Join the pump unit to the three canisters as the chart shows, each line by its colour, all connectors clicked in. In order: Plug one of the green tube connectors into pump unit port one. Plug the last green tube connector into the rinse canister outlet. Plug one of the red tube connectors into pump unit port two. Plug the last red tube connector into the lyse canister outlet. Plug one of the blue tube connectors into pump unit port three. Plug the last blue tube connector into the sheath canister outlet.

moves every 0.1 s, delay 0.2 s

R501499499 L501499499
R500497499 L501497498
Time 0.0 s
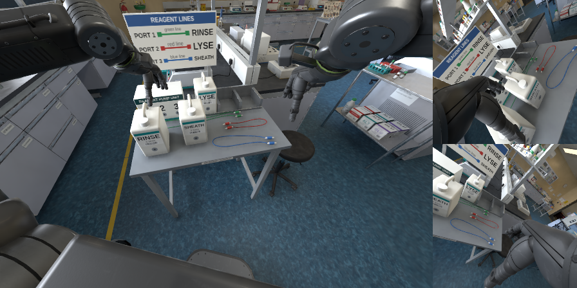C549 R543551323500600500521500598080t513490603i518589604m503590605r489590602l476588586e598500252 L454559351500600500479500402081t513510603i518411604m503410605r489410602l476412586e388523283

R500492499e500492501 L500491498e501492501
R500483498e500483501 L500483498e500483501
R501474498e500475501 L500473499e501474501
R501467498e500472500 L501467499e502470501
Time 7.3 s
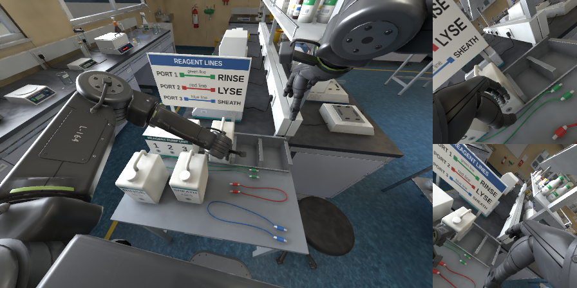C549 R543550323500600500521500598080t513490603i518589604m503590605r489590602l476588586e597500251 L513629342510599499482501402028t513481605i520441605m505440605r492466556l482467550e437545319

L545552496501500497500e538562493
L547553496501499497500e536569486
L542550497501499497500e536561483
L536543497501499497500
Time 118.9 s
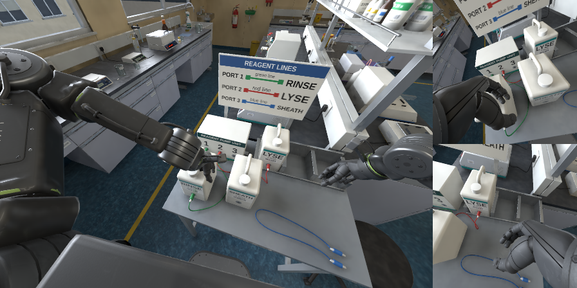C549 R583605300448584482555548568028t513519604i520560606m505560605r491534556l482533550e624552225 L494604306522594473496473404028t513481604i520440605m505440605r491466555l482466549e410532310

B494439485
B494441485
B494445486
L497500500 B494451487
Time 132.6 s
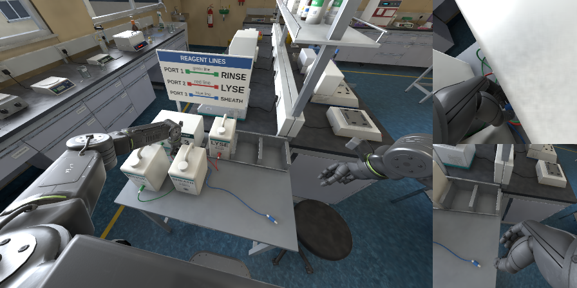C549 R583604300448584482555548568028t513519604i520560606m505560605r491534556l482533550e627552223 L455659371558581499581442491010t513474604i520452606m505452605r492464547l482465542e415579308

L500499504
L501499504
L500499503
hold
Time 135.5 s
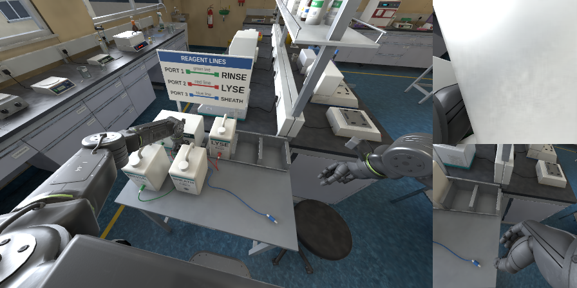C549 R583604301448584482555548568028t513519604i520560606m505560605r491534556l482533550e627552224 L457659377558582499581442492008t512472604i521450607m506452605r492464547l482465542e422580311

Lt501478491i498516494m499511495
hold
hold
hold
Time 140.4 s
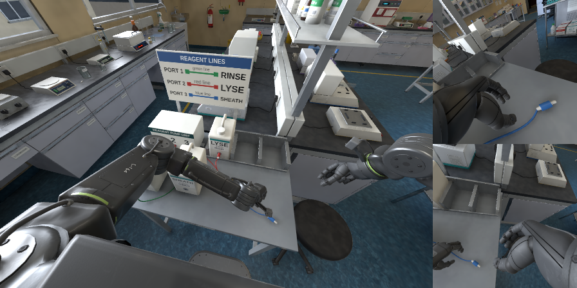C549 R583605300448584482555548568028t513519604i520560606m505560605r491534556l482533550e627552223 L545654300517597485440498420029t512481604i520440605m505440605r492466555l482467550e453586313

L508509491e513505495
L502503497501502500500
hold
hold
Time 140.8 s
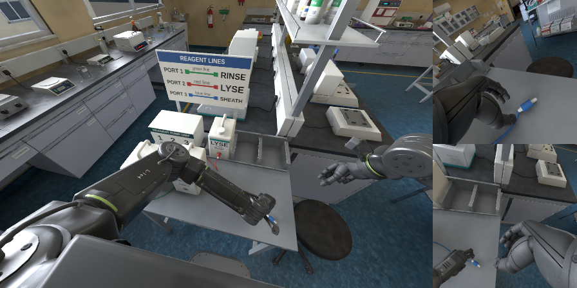C549 R582605300448584482555548568028t513519604i520560606m505560605r491534556l482533550e626552224 L551660295513599490431502428029t512481604i520440605m505440605r492466555l482467550e463590309

hold
L502503496
L505507493
L508512490501499500500
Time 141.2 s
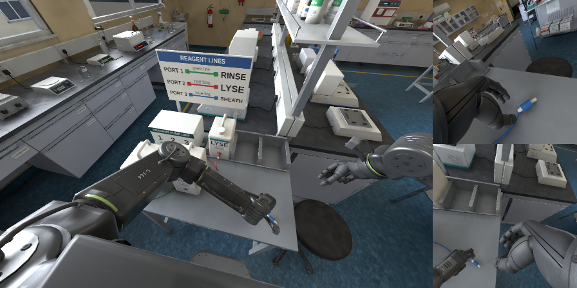C549 R582604300448584482555548568028t513519604i520560606m505560605r491534556l482533550e627552223 L552660295513599490431502428029t512481604i520440605m505440605r492466555l482467550e464589309

L510515489
L508517491
L505517493e505516487
L502514497e499515489
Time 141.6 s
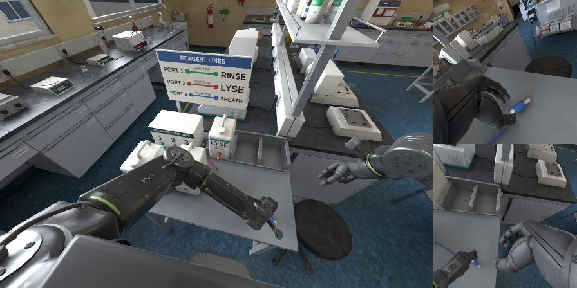C549 R582604300448584482555548568028t513519604i520560606m505560605r491534556l482533550e626552223 L554664292513599491431502427029t512481604i520440605m505440605r492466555l482467550e467592307

L500510498e497514490
hold
L498502499500499499500
hold
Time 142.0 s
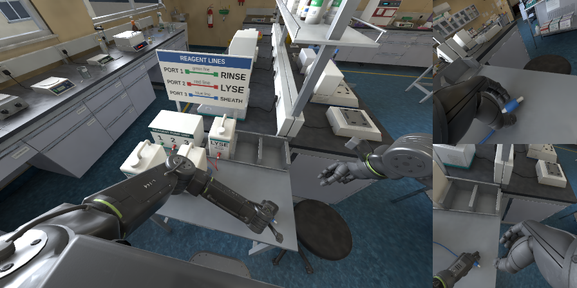C549 R582605300448584482555548568028t513519604i520560606m505560605r491534556l482533550e626552224 L556669291513599491431502427029t512481604i520440605m505440605r492466555l482467550e468597303

hold
L499500500500500500500
Lm500501500
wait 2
Lt500496500i500504500m500504500
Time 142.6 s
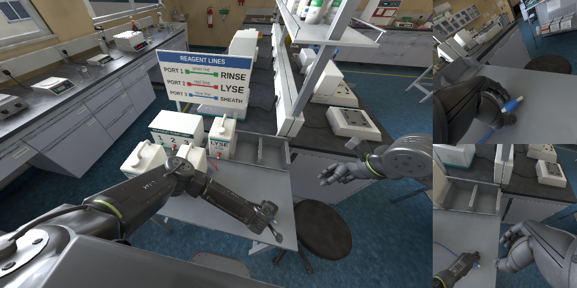C549 R582605300448584482555548568028t513519604i520560606m505560605r491534556l482533550e626552224 L556669291513599491432502427028t512481604i520440605m505440605r492466555l482467550e467599302

hold
Lt500496500i500504500m500504500
Lt500496500i500504500m500504500
Lt500496500i500504500m500504500
Li500504500m500504500
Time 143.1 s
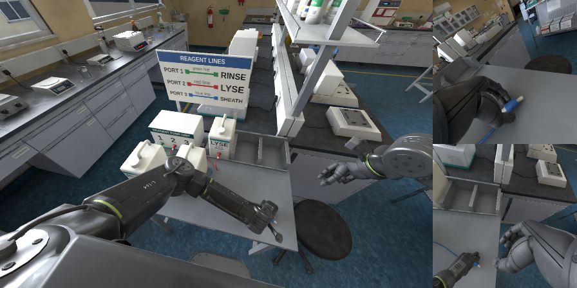C549 R582605300448584482555548568028t513519604i520560606m505560605r491534556l482533550e626552224 L556669291513599491432502427021t513477604i520444605m505444605r492466555l482467550e467599302

Lt500497500i500505500m500504500
Lt500496500i500505500m500504500
Lt500501500i500500499m500504501
Li500499500m500504501
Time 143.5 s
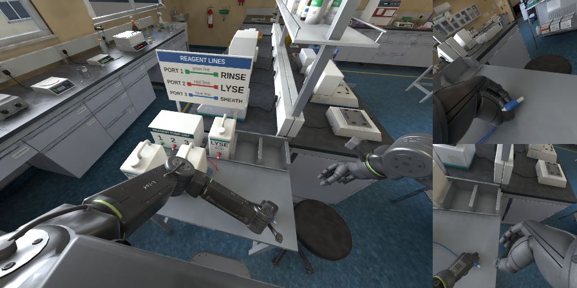C549 R582605300448584482555548568028t513519604i520560606m505560605r491534556l482533550e626552224 L556669291513599491432502427013t513474604i520448606m505448605r492466555l482467550e467599302

Lt501491498i499505499m500502499
Lt502482494i499509498m499504497r500500498l501500498
Lt502476491i498513496m499508495
Lt502479492i498512495m499509495r500500498
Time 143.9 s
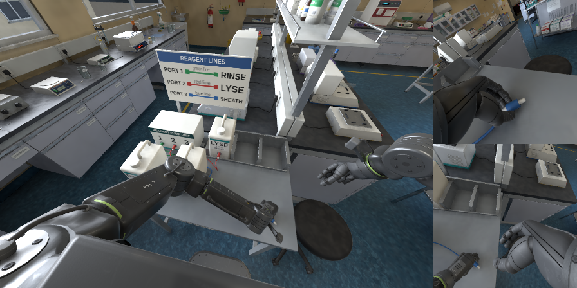C549 R582605300448584482555548568028t513519604i520560606m505560605r491534556l482533550e626552224 L556669291513599491432502427011t513474604i520449606m505451605r492466555l482467550e467599302

Lt503479492m500509496r500500498l500500498
Lr500500498
Lr500500498l500500498
hold
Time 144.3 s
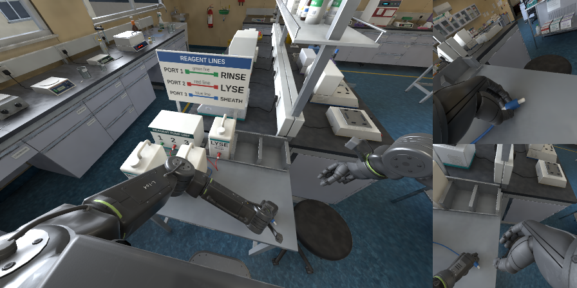C549 R582605300448584482555548568028t513519604i520560606m505560605r491534556l482533550e626552224 L556669291513599491432502427009t512472604i520450605m505451604r492466552l482467547e467599302

Lt503478491i498513496r500500498l500499498
hold
R496499500t500497500i500503500m500503500 L499498499
R485497506501498500500t500492500i500508500m500509500 L497491499499499500500m499510496r499500498l500499498
R471496513502495500500t500486500i500514500m500514500 L495482500498498500500
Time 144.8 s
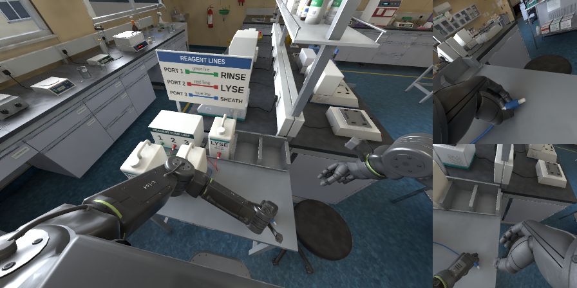C549 R582605300448584482555548568028t513519604i520560606m505560605r491534556l482533550e626552224 L556669291513599491432502427009t512472604i521450606m506451605r492466550l482466545e467599302

R454493522503493500500t500484500i500516500m500516500 L487470502494495499500
R441492529504491500500 L478461503490490498500t503477491i496513495r500499499e476485517
R432491534504489500500 L465457505484484498500e463484518
R427490535504488500500 L456458506479478497500e452486516
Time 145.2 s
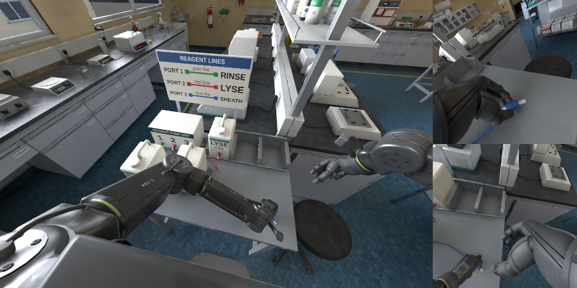C549 R575604304449584482552547571053t513507605i520573606m505573605r491534556l482533550e626551231 L554665291514598489433501425008t512472604i522451606m506451605r491466548l482465543e465597304

R424490536504488499500 L449464507477474496500e444491510
R423490535504488499500 L446471506476471496500
R423490535504489499500 L445480505477470496500
R423490535503489499500 L445487505478469497500
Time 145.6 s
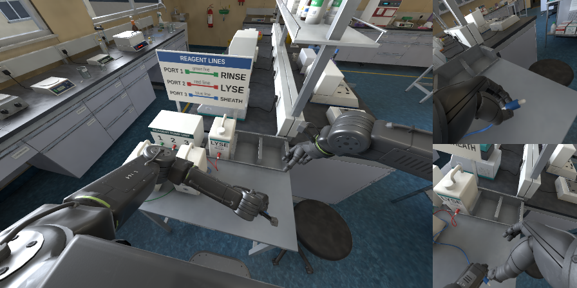C549 R553601315452585478542544579065t513500604i520578606m505578605r491534556l482533550e619548253 L542651292521594473451486414008t511472604i520450606m506451605r492465548l482465543e451593309

R424491536503489498500e442494561 L444494504479469497500e441501486
R423493536503488498500e437494556 L444498504479468497500e442499483
R423498535504488497500e432497550 L445502503480468498500e443498480
R423504534504488497500e429502544 L446504502480467498500e446496477
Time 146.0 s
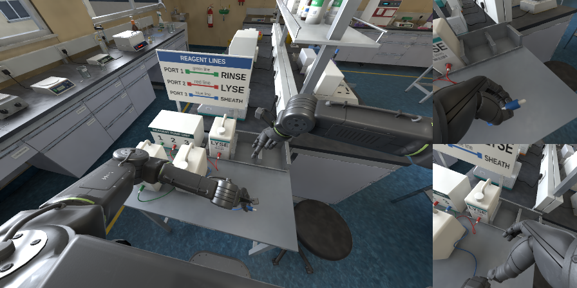C549 R529598328456586475532541585065t513500604i520578606m505578605r491534556l482533550e604546276 L526646294537584460481465408008t511472604i520450606m506451605r492465548l482465543e431593307

R425512533504488497500e426507537 L447505501480467498500
R427519532503489497500 L448505501481468498500
R433527529503490497500 L450505502482469498500
R440532525503491497500 L453505502483471498500
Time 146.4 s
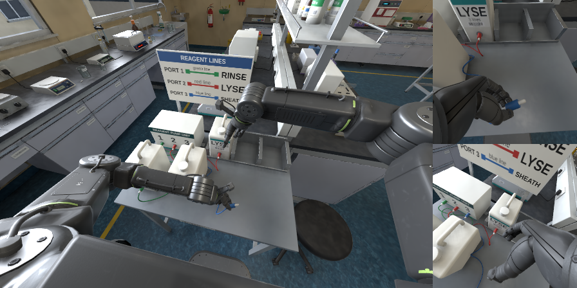C549 R505599339463589471521538590065t513500604i520578606m505578605r491534556l482533550e582546291 L509646295554573459512445417008t511472604i520450606m506451605r492465548l482465543e413592300

R452533519503492498500e443530508 L457505501485473498500
R464531514503494499500e455531503 L461505501486475498500
R477527510502496499500 L462505501486475497500
R485525506 L460506502486474496500
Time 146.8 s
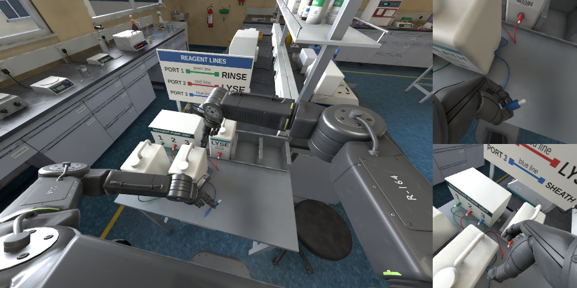C549 R485608348470590469512536592065t513500604i520578606m505578605r491534556l482533550e559553298 L493647297569564466535430438008t511472604i520450606m506451605r492465548l482465543e399588290

R491524504501499500500 L455507502486472495500
R495522502501499500500e488522497 L451507502486471495500
R497516501 L449507502486470494500
R500508500 L450506503486471493500
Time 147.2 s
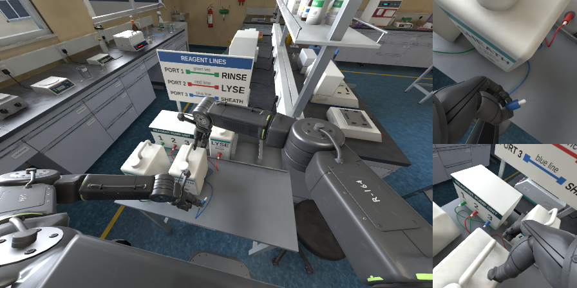C549 R478618351472591468509535593065t513500604i520578606m505578605r491534556l482533550e549561298 L480650298580557479547420463008t511472604i520450606m506451605r492465548l482465543e388582282

R501502499501500500500 L456506503488474493500
L464505502491479494500
L477503501495486496500
hold
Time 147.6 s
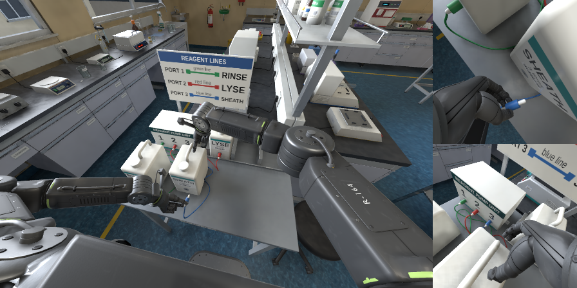C549 R477622352473591469508535593065t513500604i520578606m505578605r491534556l482533550e548565297 L465652300588548498548413492008t511472604i520450606m506451605r492465548l482465543e379572273

hold
hold
hold
hold
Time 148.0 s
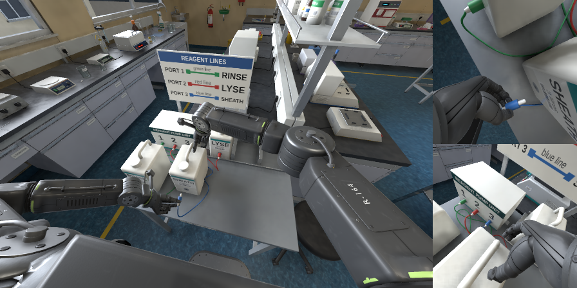C549 R477622352473591469508534594065t513500604i520578606m505578605r491534556l482533550e548565297 L459652301589545507545411502008t511472604i520450606m506451605r492465548l482465543e377568270

hold
R502499498 L502500498
R503500498 L503500498
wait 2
R502499498
hold
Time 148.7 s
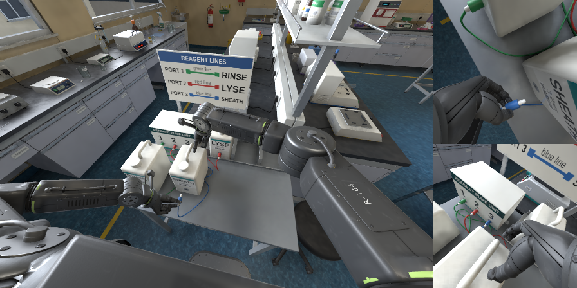C549 R477622352473591469508534594065t513500604i520578606m505578605r491534556l482533550e549565297 L459653301589545507545411502008t511472604i520450606m506451605r492465548l482465543e377568270

hold
R501504499 L502502505498501501500
R501509498 L504506511496501502500
R501513497 L505510516494501502500
R500513496 L506514517494501502500
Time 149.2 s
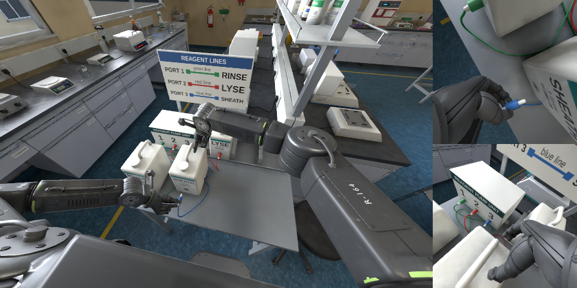C549 R478622352473591469508534594065t513500604i520578606m505578605r491534556l482533550e549565297 L459653301589545506545411502008t511472604i520450606m506451605r492465548l482465543e378569270

R500510494 L505514514495501501500
R500506492 L504513510496501501500
R500502491 L502509506498501501500
R500500492 L501506504
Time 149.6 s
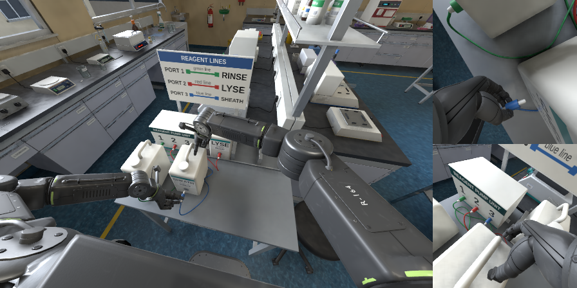C549 R477626351473591469508534594065t513500604i520578606m505578605r491534556l482533550e548567297 L461657307588547502547412508008t511472604i520450606m506451605r492465548l482465543e381574274

L502503503
L502501503
R500499498 L502500504
L502499504
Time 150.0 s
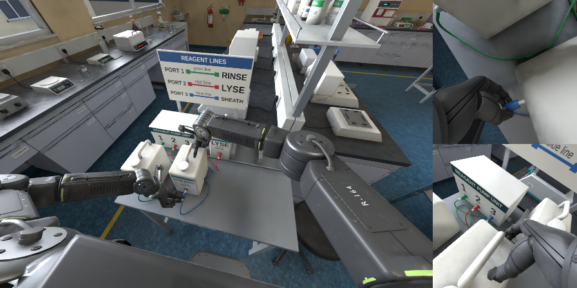C549 R477627349472591469508534594066t513500604i520579606m505579605r491534556l482533550e549568297 L461660309588548500548413509008t511472604i520450606m506451605r492465548l482465543e382576276

L502499504
L502499503
hold
hold
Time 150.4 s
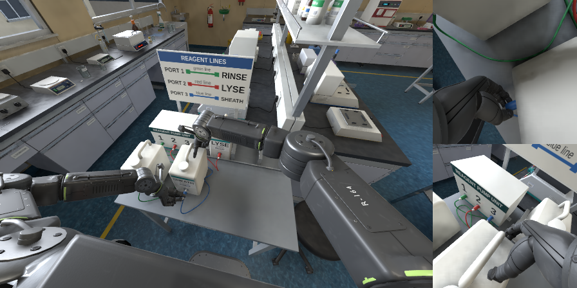C549 R477627349473591469508534594066t513500604i520579606m505579605r491534556l482533550e549568297 L461660310588548500548413509008t511472604i520450606m506451605r492465548l482465543e383577277

Ri500498499
hold
hold
Ri500498500
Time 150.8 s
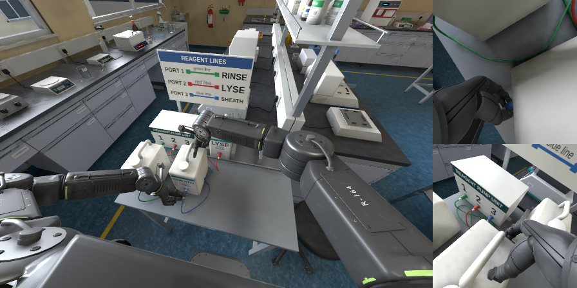C549 R477627349473591469508534594066t513500604i520579605m505579605r491534556l482533550e549568297 L462660311588548500548413509008t511472604i520450606m506451605r492465548l482465543e383577277

L501499502t506469485i496518492m498515492r500499499e501498504
Ri500498501 L502499504t506467482i496520491m498516491
L503499507t507466482
L504498509
L505497512
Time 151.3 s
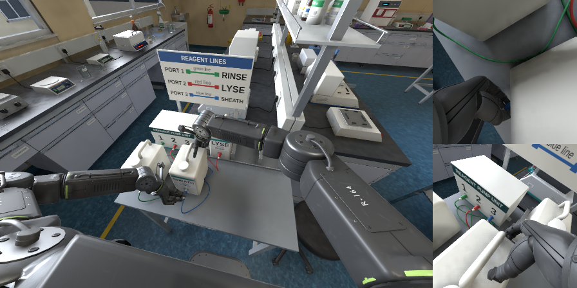C549 R477627349473591469508534594066t513500604i520579605m505579605r491534556l482533550e549568297 L462660312588548500548413509008t508471604i514450606m502451605r492464547l482465543e383576278

L506495515
Ri501494501m500497500 L507495516
Rm500494501 L507495515
Ri500489502m500491501 L506495512
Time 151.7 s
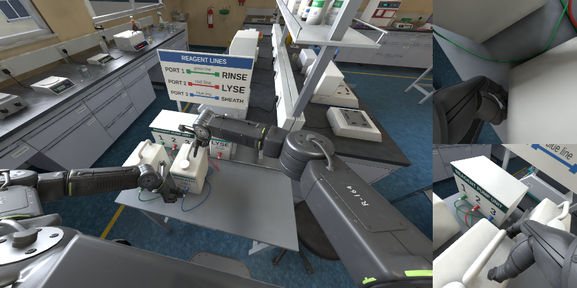C549 R478627350473591470509534594071t513500604i520584604m505583605r491534556l482533550e550568297 L462660314587548500548413510007t511471604i521451606m508451605r492464547l482465543e385577280

Ri500487503m500489501 L505494510
Ri500485503m500488501 L504496507
Ri500484503m500486501
Ri500482502m500485501
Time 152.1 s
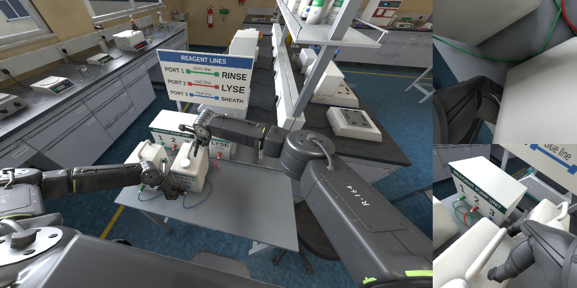C549 R478626350473591470509533594073t513500604i520586604m505586605r491534556l482533550e550567297 L463659316587549499549413510008t512471604i521450606m508451605r492464547l482465543e385578280

Ri499480502m500484500
Ri499480502m499483500
Ri499479501m499482500
Ri499478501m499482500 L503496505t505469484i495519492m497516492
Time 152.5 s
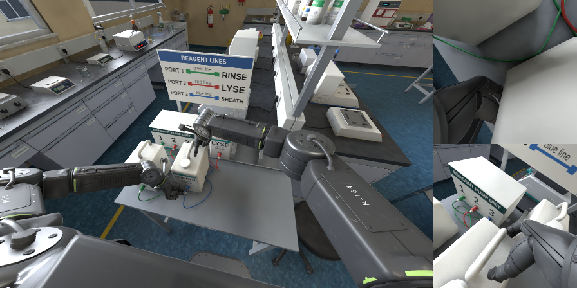C549 R478626350473592470509533594072t513500604i521585604m506585605r491534556l482533550e550567297 L463659316587549499549413510007t511470604i521450606m508451605r492464547l482465543e386578281

Ri499477501m500481499 L502497500t505471486i496518492m497514493
Ri499477501m500481499 L500499494t505473487i495517493
Rm500482499 L498500488t507474488i492515494m502514493
Ri499479500 L498500487t506475489i491514495
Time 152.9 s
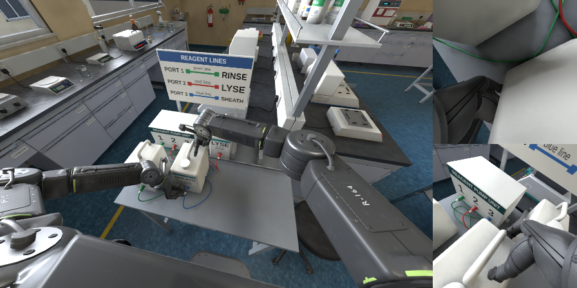C549 R478627350473592470509533594068t513500604i520581605m505580605r491534556l482533550e550567296 L463659316587549500548413510007t509470604i527452606m504450605r492464547l482465543e385578279

L498500491t505475490m498513494
L500500495t505476490m499513494
Ri500487499m501492498
Ri501490499m501494498
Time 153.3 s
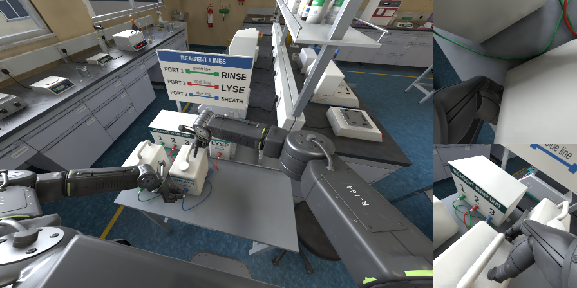C549 R477627349473591470509534594059t513500604i519573606m505572606r491534556l482533550e549568296 L462659313588548500548413509008t509471604i523451606m504451605r492464547l482465543e384577278

Ri501491500m501496499
Ri501493500m501498499 Lt506476490i495513494
Ri500494500m500499500 L501499499
Ri500494500m500499500 L501499497m500512495
Ri500495500m500501500 L500499495i496514495
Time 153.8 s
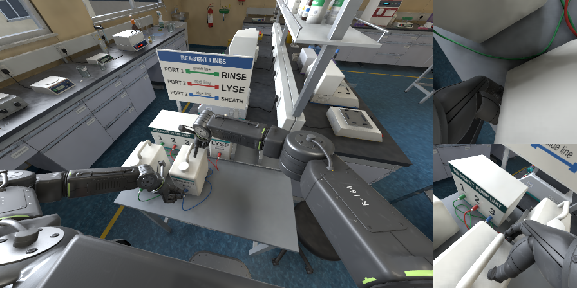C549 R477627349473591469509534594059t513500604i520573606m505572605r491534556l482533550e549568296 L462659313588548500548413509008t509471604i522451606m505451605r492464547l482465543e384577278

Ri501495500
Ri501496500m500502500 Lt504477491i497513495
Ri501497500m500502500 Lt502482494i498511496m498508496r500499500
Ri501498500m500503500 Lt502481493m498509496
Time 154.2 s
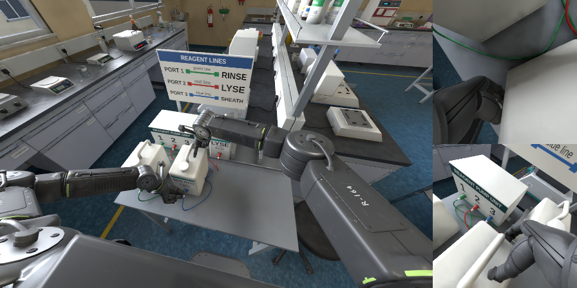C549 R477627349473591469509534594061t513500604i520574606m505574605r491534556l482533550e549568296 L462659312588548500548413509008t511471604i521450606m506451606r492464547l482465543e383576278

Rm500503500 Lt502478491i497512496m498510495
Ri501498500 Lt502476490
R501496501i501499500 Lt502481493i497509497m500508496r500501501l500500501
R502491507 Lt502494497i499500498m500499498r500500503
R504484510i500500501m500501500 L500499498t502506500i499492499m500491500r500502507l501501504
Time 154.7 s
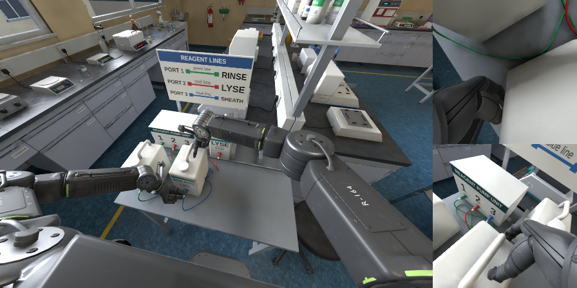C549 R477627349473591469509534594064t513500604i520576605m505578605r491534556l482533550e549568296 L462659312588548501548413509008t511472605i521451606m505451606r492464547l482465543e383576278

R506479509501501500500i499503500 L500500499t502509500i499490499m500490500r500501504l500501503
R509477504 L499499500t501510500i499490499m500490500l500501503
R513477500501502501500i499503499 L499498500i500495500m500496500r500500502
R517480496501502501500 L496495498t500502500i500499500l500500501
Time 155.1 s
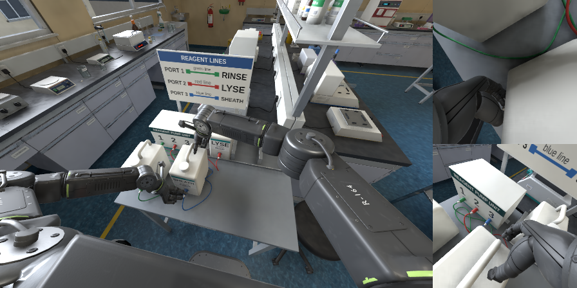C549 R478623352473591469508534594064t513500604i521576606m505578605r491534556l482533550e549566297 L462659312588548500548413509019t512475604i520445605m505444605r492465552l482466546e384577278

R521483492501503502500i500501500e526490501 L492492495l500500501
R529485487501504502500e537491498 L488487493r500500501l500500501
R539486481501506503500e549490495 L485484492r500501501l501501503
R549490472499508502500 L484478493500501501500r500501501l501501502
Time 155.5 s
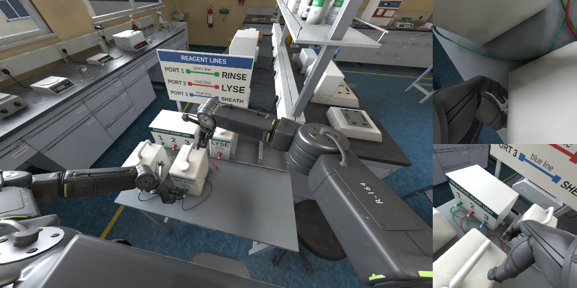C549 R482616352471591471510533594066t513500604i520579605m505579605r491534556l482533550e555563297 L460658312588548500548413509029t513481604i520440605m505440605r492465554l482466548e383575277

R557496463497510502500 L484474494500502501500
R555501460495509501500e557489483 L487468495500503501500
R548505462494507499500e547489483 L489464497500503501500
R533504472494505499500e528489489 L493461499500504502500
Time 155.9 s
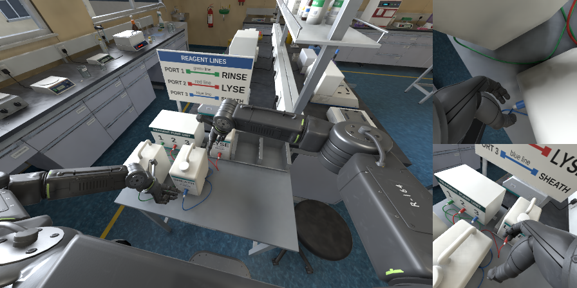C549 R496613345466591474517533593066t513500604i520579605m505579605r491534556l482533550e573560295 L455652311587549500549413508028t513481604i520440605m505440605r492466555l482467550e379569273

L496460501500504502500
R507501493 L499460502500505501500
R502500497499500499500 L502462503500504501500
L504463504500504501500
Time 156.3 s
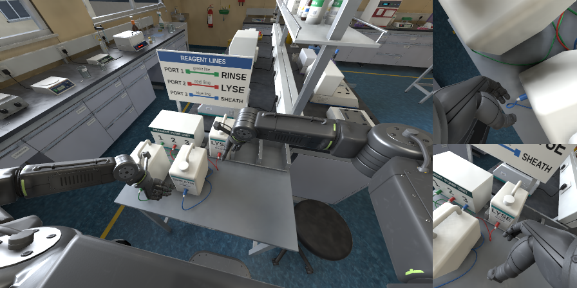C549 R508614335464589472524538589066t513500604i520579605m505579605r491534556l482533550e585557290 L452640311586551497551414506028t513481604i520440605m505440605r492466555l482467550e376562270

L507466503500504501500
L508465503
L510463504501503500500
L512457506501504501500
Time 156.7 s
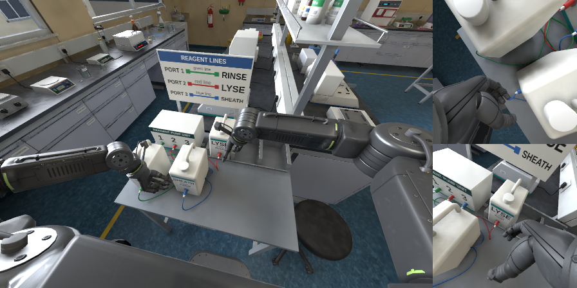C549 R509614334465589471524538589066t513500604i520579605m505579605r491534556l482533550e585557290 L452628312585552493552415504028t513481604i520440605m505440605r492466555l482467550e375558268

L515450507502505501500
L516449506502504502500
L516452505502504503500
L513465503501503503500
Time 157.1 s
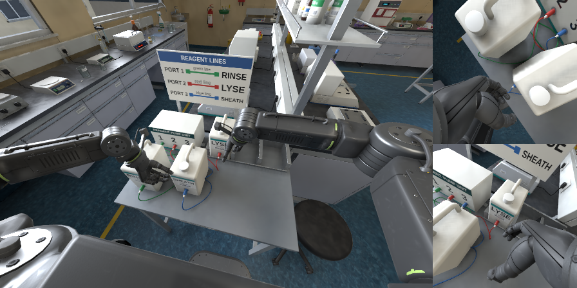C549 R509614334465589471524538589066t513500604i520579605m505579605r491534556l482533550e585557290 L456615314584553490553415501028t513481604i520440605m505440605r492466555l482467550e375557270

hold
hold
hold
hold
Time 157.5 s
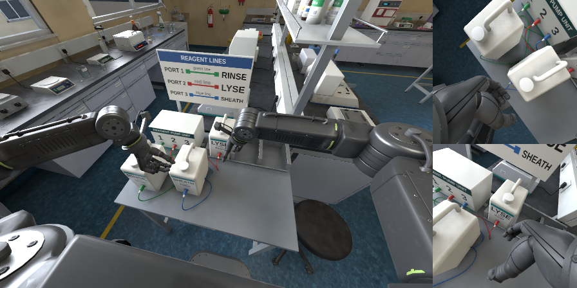C549 R508614334465589471524538589066t513500604i520579605m505579605r491534556l482533550e585557290 L460602315582556488556417498028t513481604i520440605m505440605r492466555l482467550e377558274

hold
L501499499
hold
R501500499
